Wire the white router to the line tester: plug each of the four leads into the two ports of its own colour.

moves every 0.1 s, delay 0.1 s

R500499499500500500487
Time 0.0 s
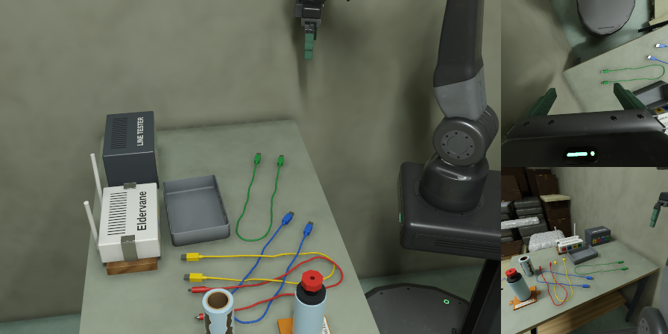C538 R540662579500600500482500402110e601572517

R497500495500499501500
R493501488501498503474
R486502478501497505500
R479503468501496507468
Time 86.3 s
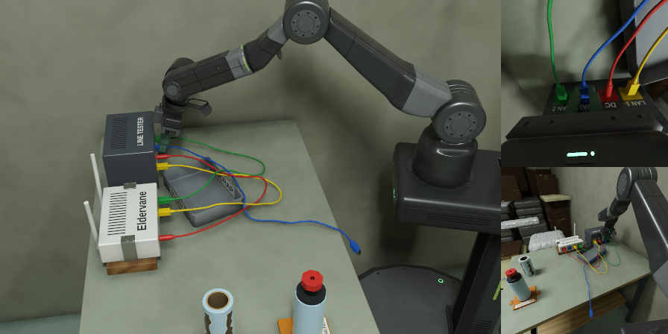C538 R438726557468595495515500401014e532621536

hold
hold
R502498500
R506492500500499500500
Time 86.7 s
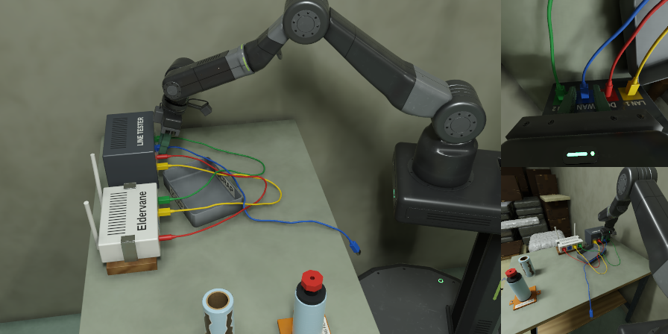C538 R438726557468595495516500401032e532621536

R512484500500498500500
R523477495500492499500
R533476488501485499500
R539482481501479499500
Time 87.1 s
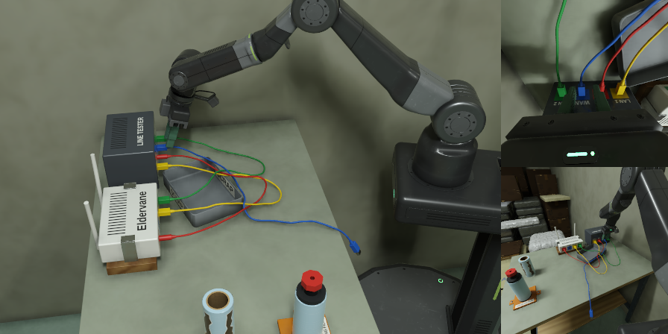C538 R445719555469595492524500403032e536614536

R541491476501473498500
R542498474501470497500
R543500472501470497500
R543499472501470498500
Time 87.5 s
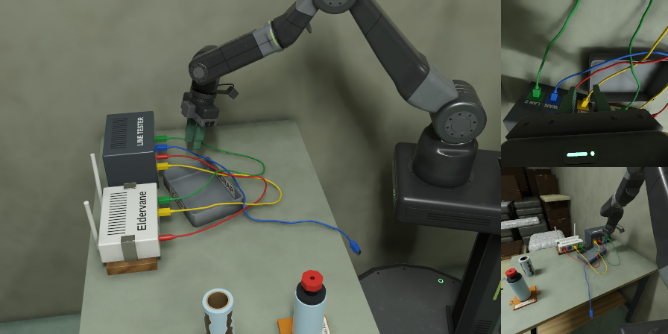C538 R463716545477596483561500421032e546603533

R542499472501469498500
R542499473502469499500
R542500473502469499500
R543499473502470499500
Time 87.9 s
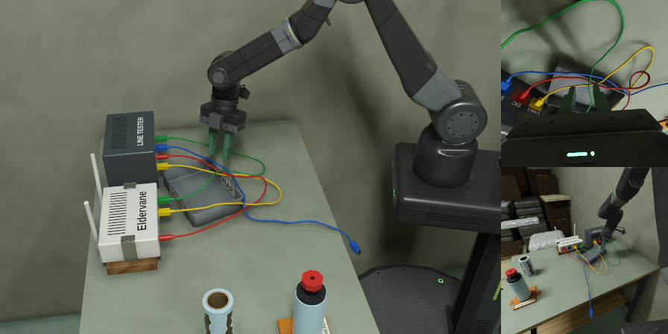C538 R482716532488597477590501457032e553596529

R542499473502470499500
R543499473502470499500
R543500473502470499500
R542500473502470500500
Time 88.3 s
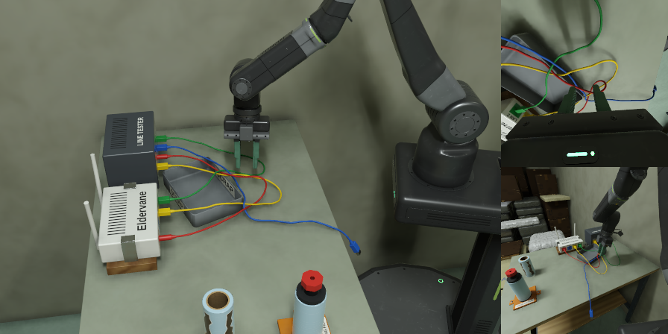C538 R500716520500598478600501501032e560590523

R542499474502469500500
R542499474502469500500
R542499474501470501500
R542499474501470501500
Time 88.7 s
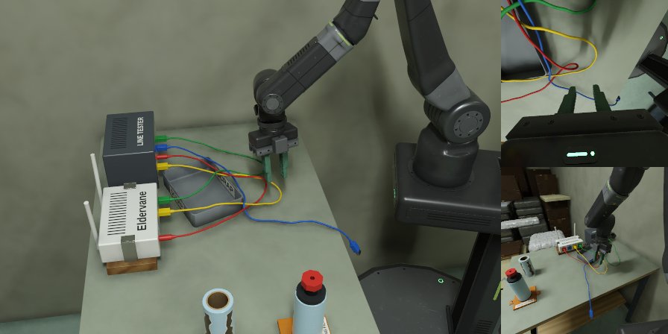C538 R518716508509598483588500547032e569585515

R542499474502470501500
R542500473502470501500
R542502474501471501500
R536509477500475501500
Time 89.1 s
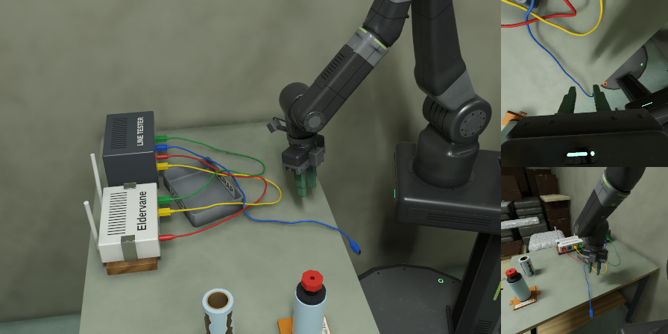C538 R536716496513599491558500581032e579581507

R529516482500479501500
R518518489500487501500
R508516496500495500500
R502509500
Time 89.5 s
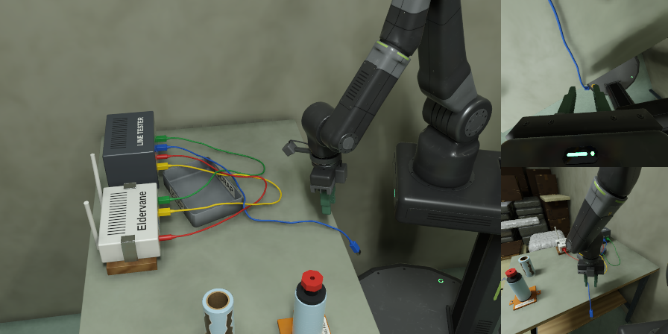C538 R547723489513599495535500594032e582581500

hold
hold
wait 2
R500500501
hold
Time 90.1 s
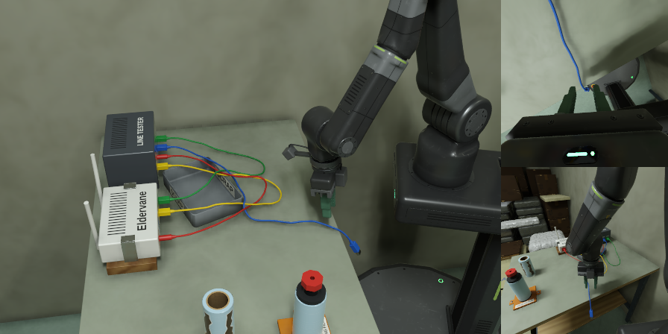C538 R547724489513599495535500594032e579583498

hold
hold
R498505500500498500500
R495512498500496500500
R494518497500495500500
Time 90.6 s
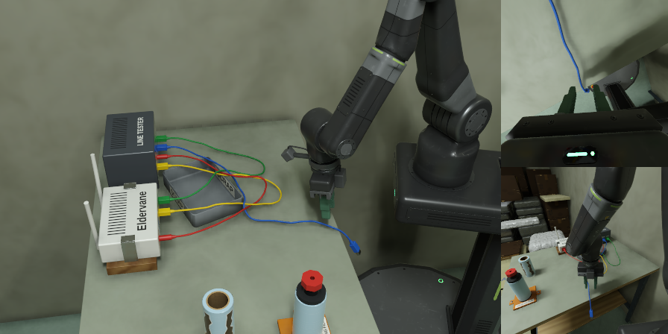C538 R546726489513599496533500594032e578583498

R496520497500496500500
R498517498
R499511500499499501500
R501504501
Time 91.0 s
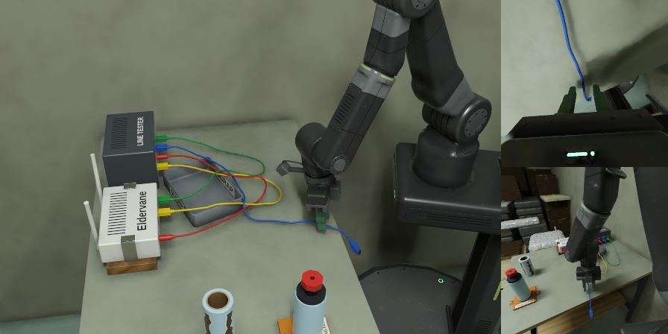C538 R544734488514599496529500596032e571589493

hold
hold
R501500501500500500468
hold
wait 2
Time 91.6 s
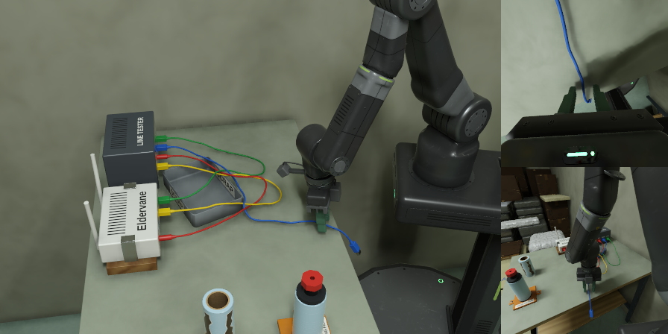C538 R545735488513599496528500596032e570590492

hold
hold
hold
hold
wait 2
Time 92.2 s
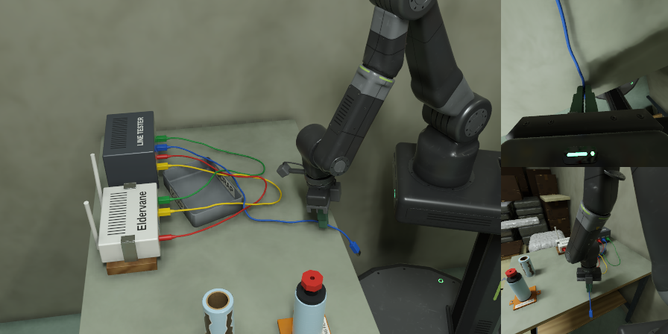C538 R545735488513599496528500596003e570590492

hold
hold
R499490499499500498500
R497480498499501495500
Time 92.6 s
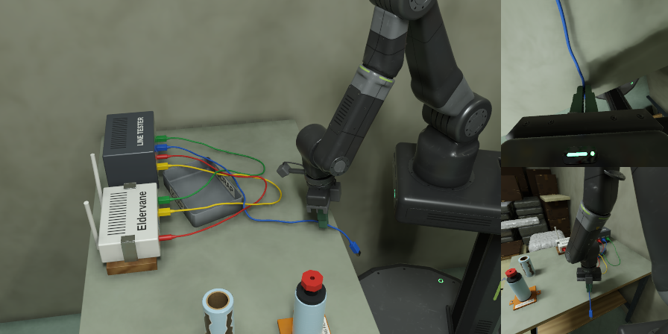C538 R545734488514599496528500596003e570590492

R494470496498503492500
R491465491497504490500
R487470482497507491500
R483480473498511494500
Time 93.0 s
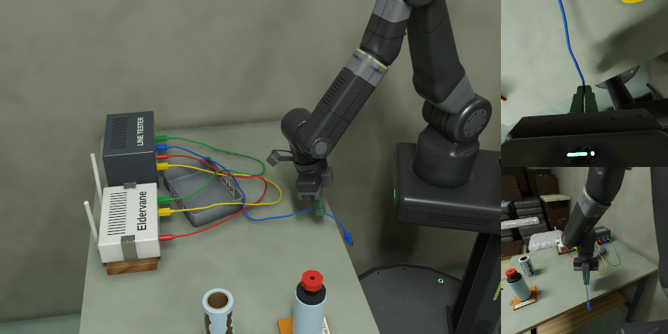C538 R541721485525596491533500594003e574586498

R480491466498513497500
R480499464499514499500
R478505465500514500500
R477509469500513501500
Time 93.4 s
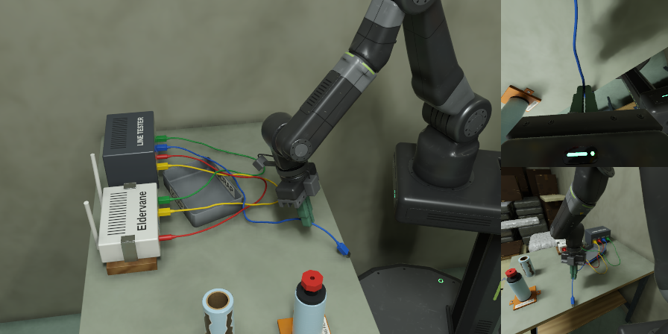C538 R532718470527595485551499586003e572588495

R475518481500511501500
R474527493500508502500
R477530502500505502500
R481528507501503502500
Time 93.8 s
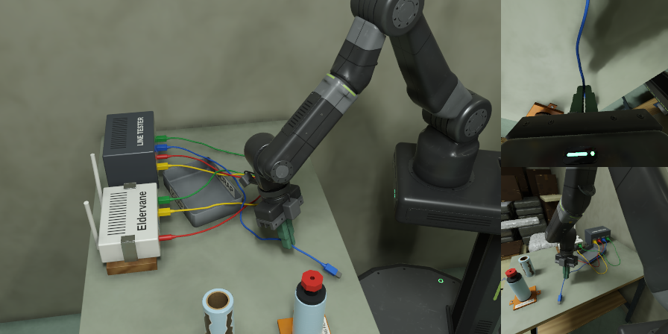C538 R520728462523596482563500578003e563596489

R487520507
R493512505500501501529
R497504503
R500501502
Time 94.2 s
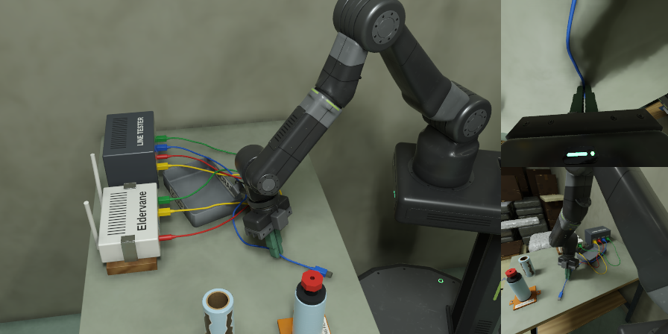C538 R515736465521596482565500576003e555603487

hold
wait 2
R501498500
R503492499
R505484497
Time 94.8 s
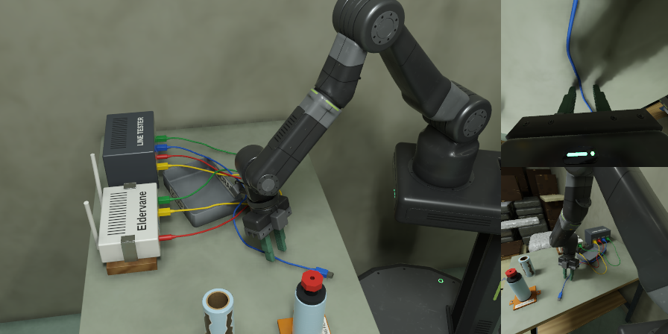C538 R515736465521596482565500576032e555603487

R510476493501499501500
R517472488502499502500
R527480480503499504500
R534491474504499505500
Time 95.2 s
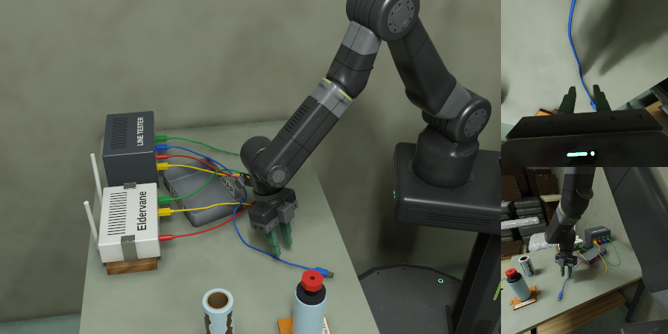C538 R519727461520597483564500577032e563597488

R534498474504498505500
R529500478504498505500
R520500485
R513500491501500502500
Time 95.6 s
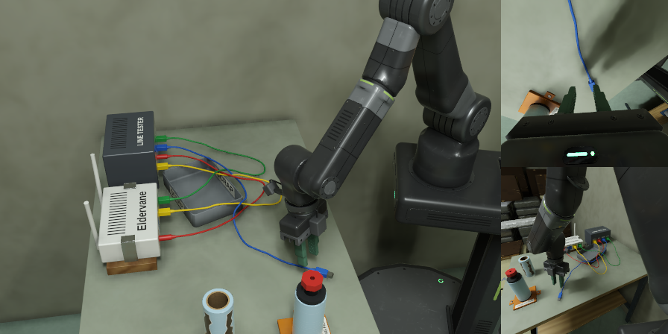C538 R533725450513599490562500578032e575592481

R506500496
R502500499
hold
hold
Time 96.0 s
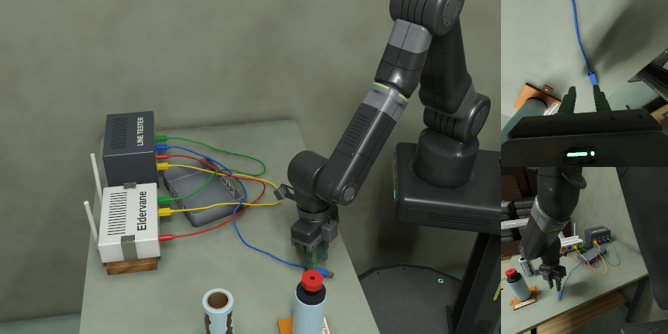C538 R536725447511599491562500578032e578592479

R504502506500490500500
R507506510500481500500
R508517511500480500500
R506526509500483500500
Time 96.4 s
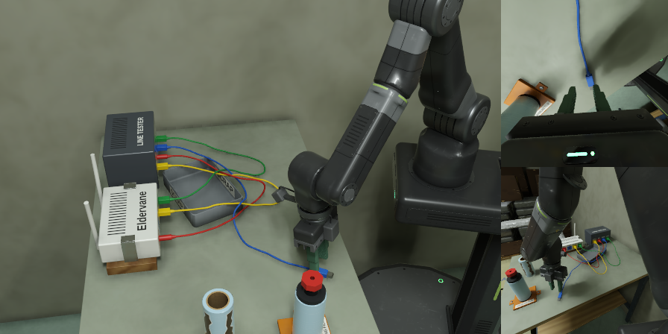C538 R537727450512599493551500586032e577592479

R504524505500490500500
R502516502500497500468
R501507501
hold
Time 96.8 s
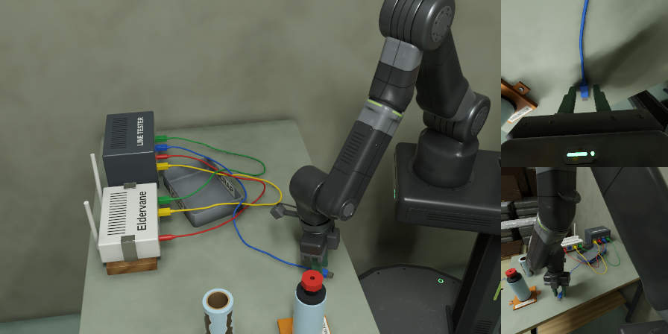C538 R539736452513599495536500593032e573597474

hold
hold
R501500501
hold
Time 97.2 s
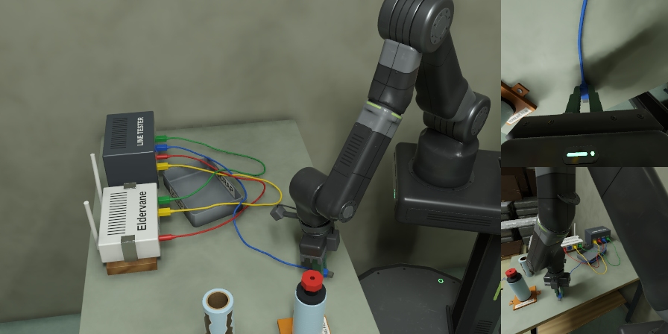C538 R539737452513599495536500593014e573598474

hold
R501490501
R500478501500501500500
R496465500500504501500
R491458499500509500500
R479466497500520500500
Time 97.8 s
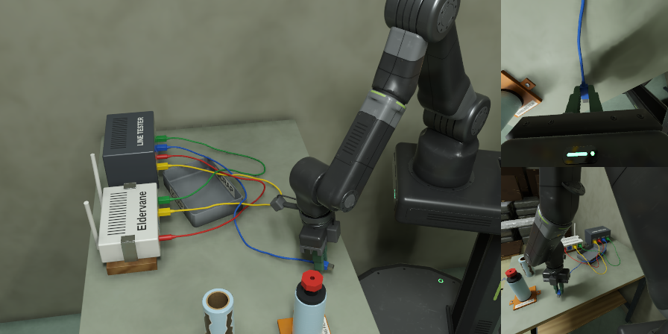C538 R538728452513599495539500592014e577592478

R467480494500531500500
R461492493500536500500
R460497494499538500500
R461499495499538500500
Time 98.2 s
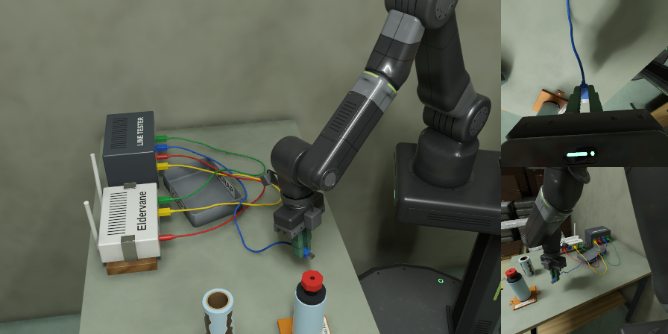C538 R526718449510599490573500569014e575591483

R461500496500538500500
R461500500500539501500
R462500506500539501500
R463500512499539500500
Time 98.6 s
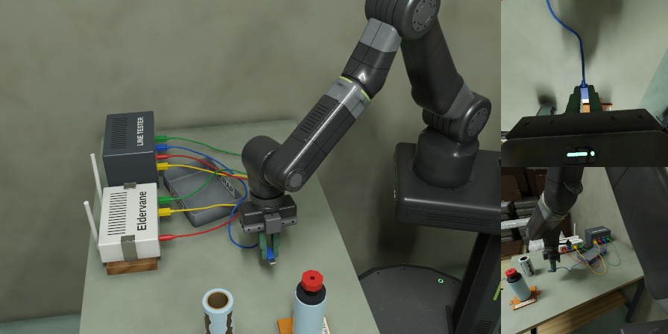C538 R508718448503599486599500517014e568595483

R465500518499539500500
R467500524500538501500
R469501528500536501500
R470501531500535501500
